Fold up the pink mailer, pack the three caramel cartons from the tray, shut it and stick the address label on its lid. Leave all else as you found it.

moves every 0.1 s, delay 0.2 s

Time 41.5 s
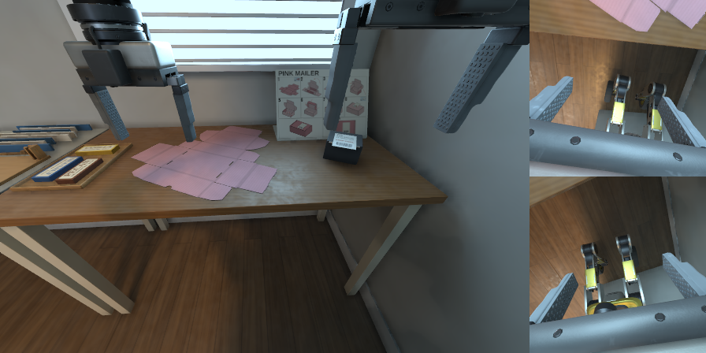C537 R535518297500600500600500494110e596478259 L456532320500600500600500494110e402490274

hold
R500498500 L500498500
R500494500e500494500 L500494500e500494500
R500489500e500488500 L500489500e500488500
R500484500e500483500 L500484500e500483500
R500480500e500481500 L500480500e500481500
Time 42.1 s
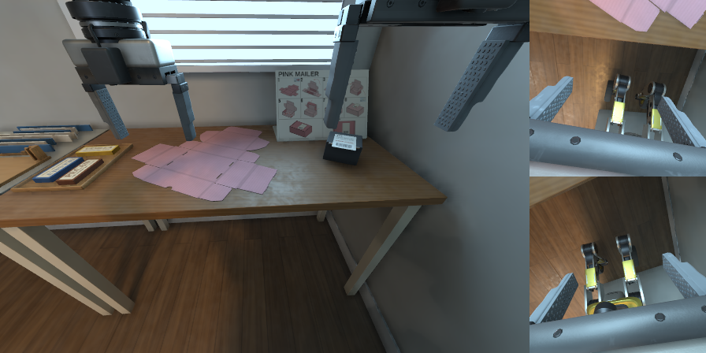C537 R535518297500600500600500494110e595479259 L456532320500600500600500494110e402491274

R500475500e499479500 L500475500e501479500
R500476500e499479500 L500476500e501479500
R500479500e500480500 L500479500e500479500
R500481500e500480500 L500481500e500480500
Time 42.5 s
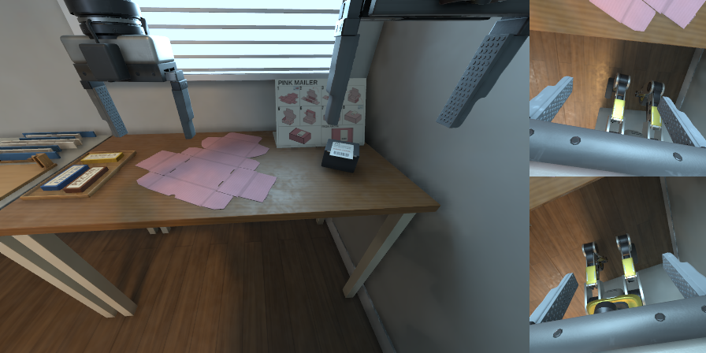C537 R535517297500600500600500494110e595479259 L456530320500600500600500494110e402491274

R500481500e500480500 L500480500e500480500
R500480500e500480500 L500479500e500480500
R500480500e500480500 L500481500e500480500
R500480500e500480500 L500481500e500480500
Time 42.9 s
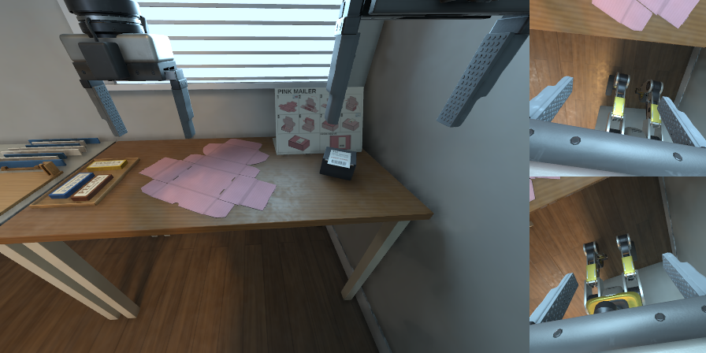C537 R535517297500600500600500494110e595479259 L456530320500600500600500494110e403491274

R500480500e500480500 L500480500e500480500
R500480500e500480500 L500479500e500480500
R500480500e500480500 L500479500e500480500
R500480500e500480500 L500480500e500480500
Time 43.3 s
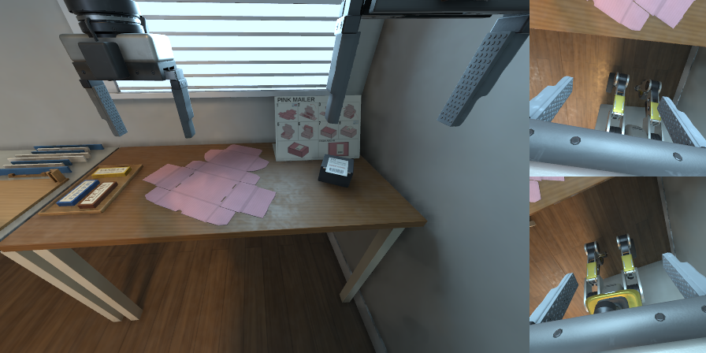C537 R535516297500600500600500494110e595479259 L456530320500600500600500494110e403491274

R500481500e500480500 L500482500e500481500
R500481500e500481500 L500482500e500481500
R500481500e500481500 L500482500e500481500
R500481500e500481500 L500480500e500481500
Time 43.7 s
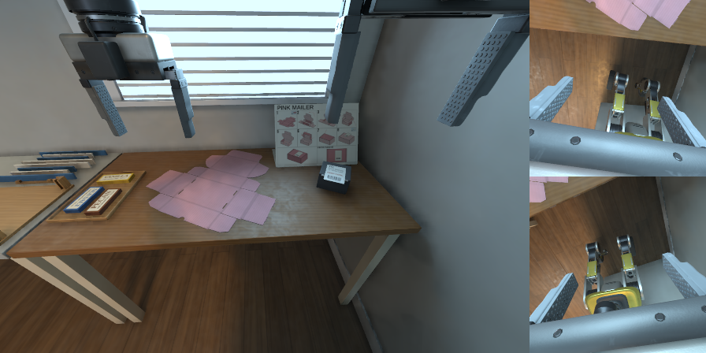C537 R535517297500600500600500494110e595478259 L456530320500600500600500494110e403491274

R500482500e500481500 L500481500e500481500
R500484500e501481501 L500484500e499482500
R500489500e502483501 L500489500e498484501
R500495500 L500495500
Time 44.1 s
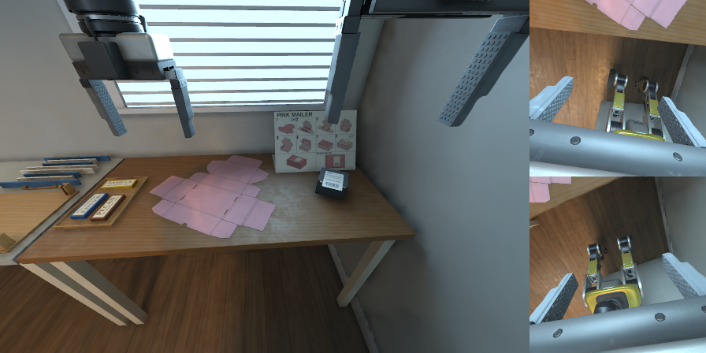C537 R535517297500600500600500494110e595478259 L456531320500600500600500494110e403491274

hold
hold
hold
hold
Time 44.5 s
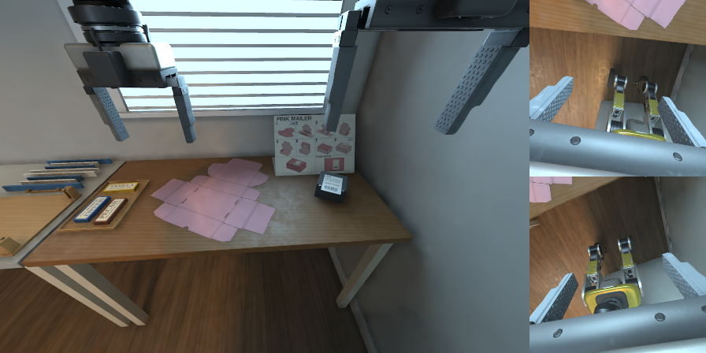C537 R535519297500600500600500494110e596478259 L456532320500600500600500494110e402490274

hold
B500500503
B500500511
B500500520
R499500500 L499500500 B500500530
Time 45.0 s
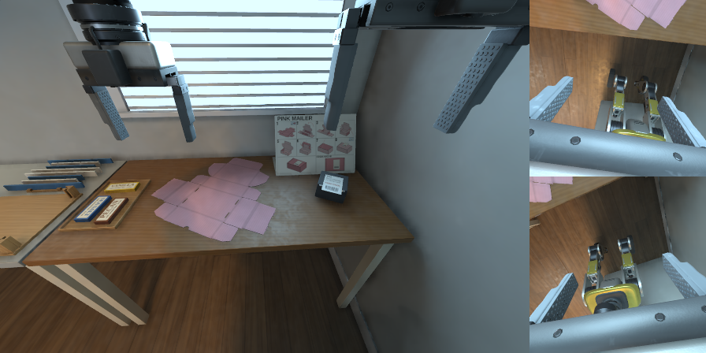C537 R535518297500600500600500494110e596478259 L456532320500600500600500494110e402490274

B500500539
B500500547
B500500554
L499500499 B500500561
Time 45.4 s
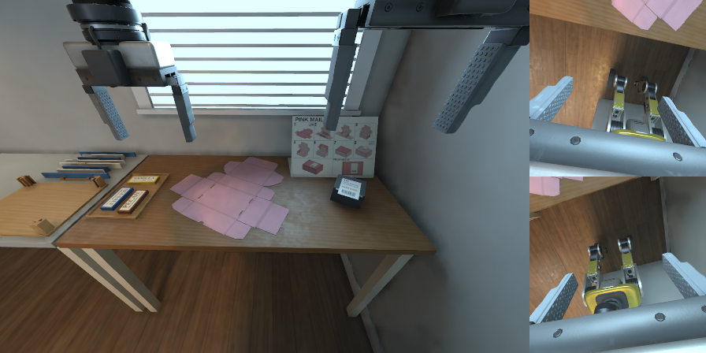C537 R535518297500600500600500494110e596478258 L456532320500600500600500494110e403490276

R499499500 B500500567
B500500571
B500500575
R500500500 B500500577
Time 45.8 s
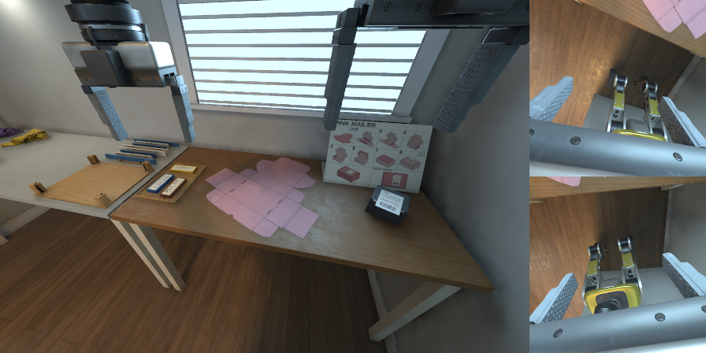C537 R535518297500600500600500494110e596478257 L456532320500600500600500494110e403490276

B500500579
B500500579
R500500500 B500500577
B500500574
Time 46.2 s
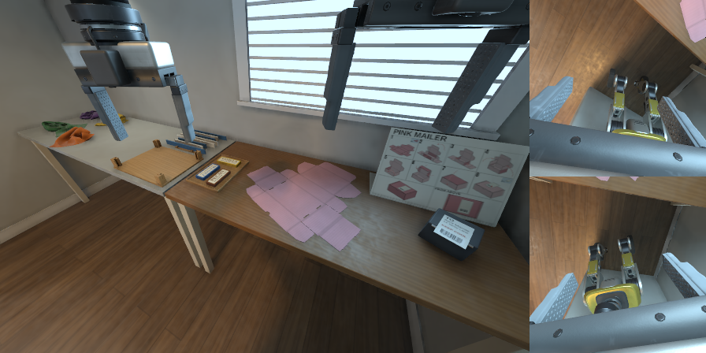C537 R535518297500600500600500494110e597478257 L456532320500600500600500494110e403490277

B500500571
B500500567
B500500561
B500500555
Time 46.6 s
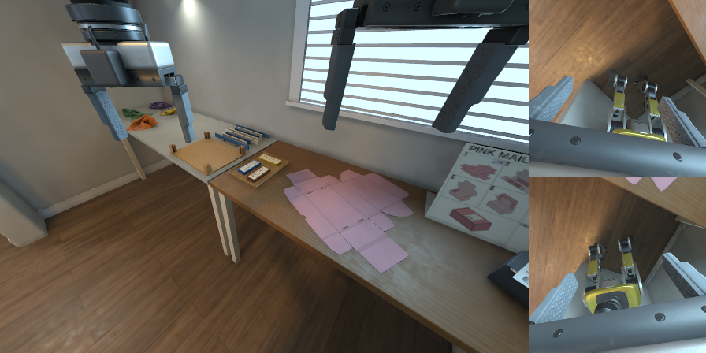C537 R535518297500600500600500494110e596478257 L456532320500600500600500494110e403490276

B500500547
B500500539
R501500500 B500500530
L501500501 B500500521
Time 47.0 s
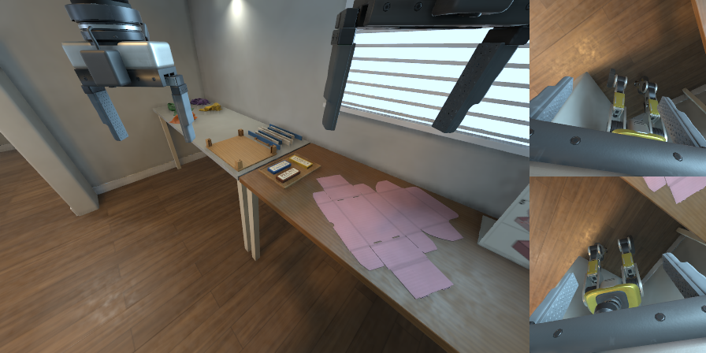C537 R535518297500600500600500494110e596478258 L456532320500600500600500494110e403490275

B500500511
R501500499 B502500503
L501500500 B511500500
B523500500
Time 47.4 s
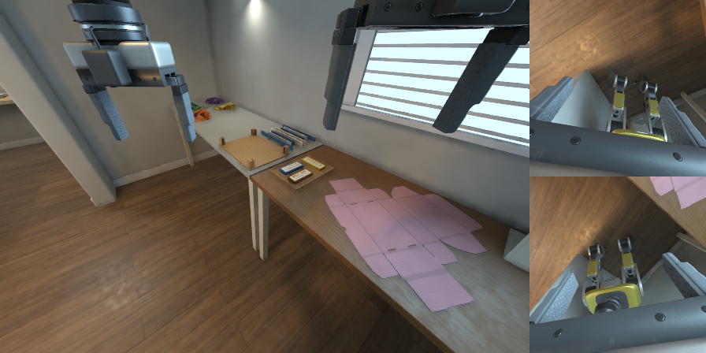C537 R535518297500600500600500494110e595478259 L456532320500600500600500494110e402490274

B535500500
B545500500
L500500501 B554500500
B559500501
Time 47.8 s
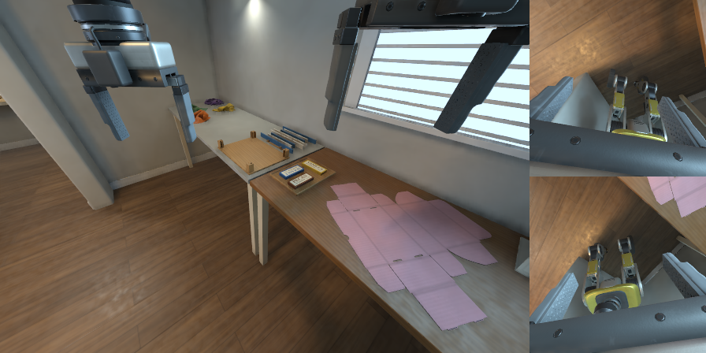C536 R535518296500600500600500494110e596478257 L456532320500600500600500494110e402490272

B561500501
R500500501 B561500500
B559500500
B554500500
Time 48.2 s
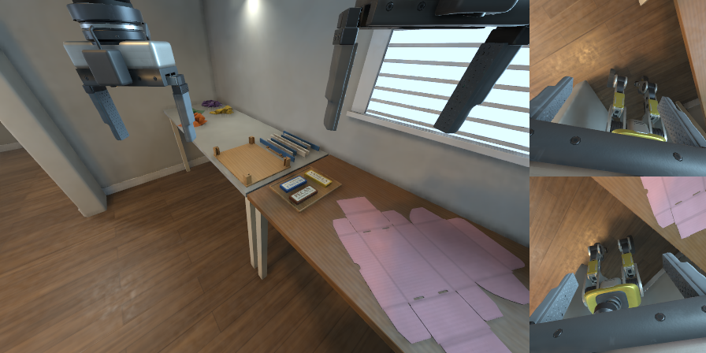C537 R535518296500600500600500494110e595478256 L456532320500600500600500494110e402490270

B546500501
B535500501
B524500500
B512500500
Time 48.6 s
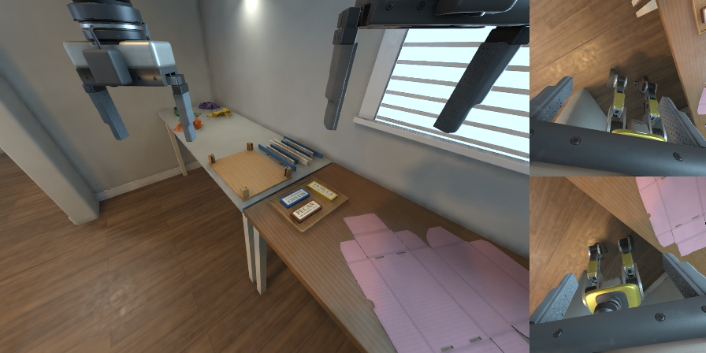C537 R535518297500600500600500494110e595478257 L456532320500600500600500494110e402490271

B503500497
B500500491
B501500483
B503500474
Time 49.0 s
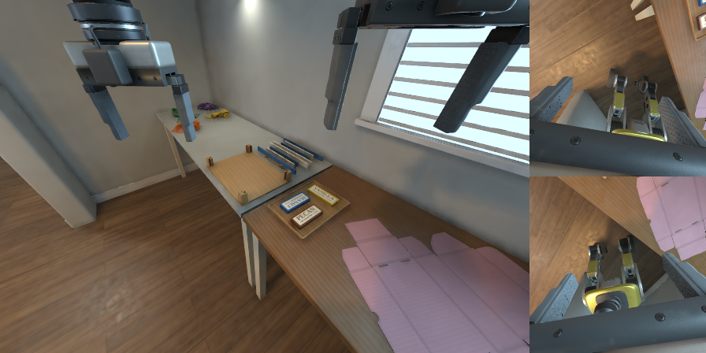C537 R535518297500600500600500494110e596478260 L456532320500600500600500494110e402490274

B505500466
L501500500 B506500458
R501500500 B507500451
L501500501 B507500444
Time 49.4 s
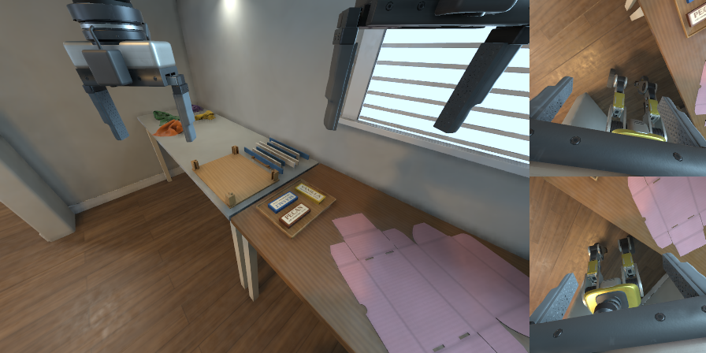C537 R535518297500600500600500494110e595478261 L456532320500600500600500494110e401490272

B508499438
B508499433
B509499429
R500500499 B509500425
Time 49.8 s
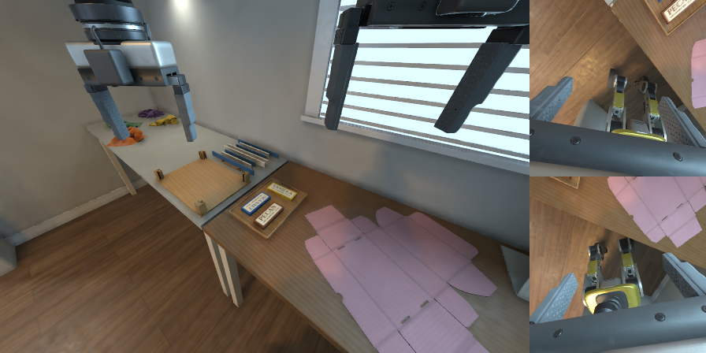C537 R536518297500600500600500494110e595478261 L457532320500600500600500494110e401490271

B510500422
B510499421
R501500500 L501500500 B510499420
B509499420
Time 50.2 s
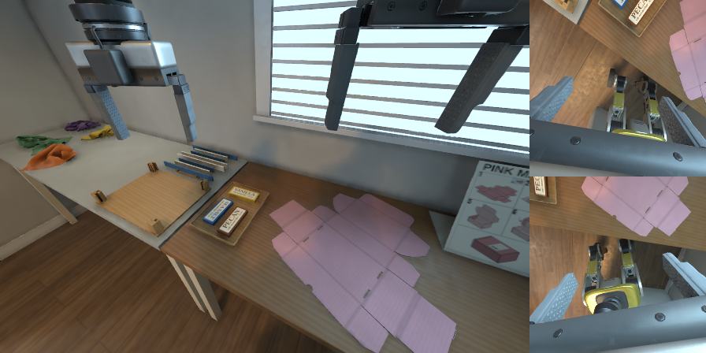C537 R536518296500600500600500494110e595478262 L457532320500600500600500494110e401490271

B509499421
B509499423
B509500426
B509500431
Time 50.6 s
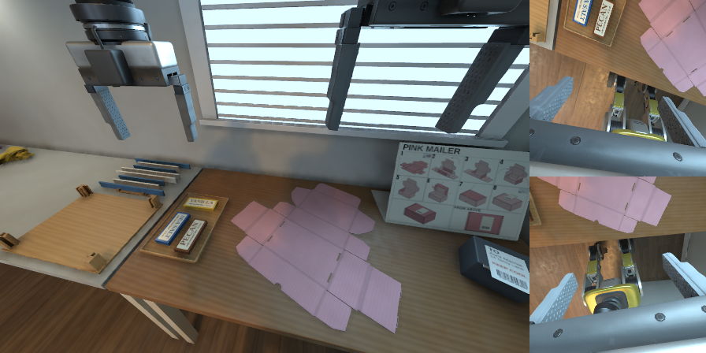C537 R536518296500600500600500494110e595478262 L457532320500600500600500494110e401490271

R499500500 B508500435
B508499440
B507499447
B506500454
